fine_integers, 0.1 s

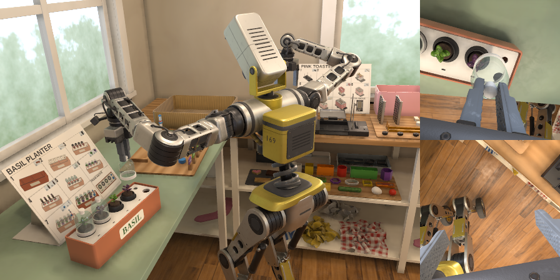R 281 -350 1116, 0 0 -100, 0 -100 0, 110. L 205 514 1049, -1 -1 -100, 52 -85 0, 16. Base. Camera -924 927 1583, 76 -52 -39, -58 -81 -6
28103,-34991,111599,-31395,5,-8,11000,20480,51420,104945,30167,8523,-123,1637,0,0,0

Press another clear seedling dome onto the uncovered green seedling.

28104,-34993,111641,-31400,5,-10,11000,17378,55783,105434,30334,8191,-55,0,-2,2,0
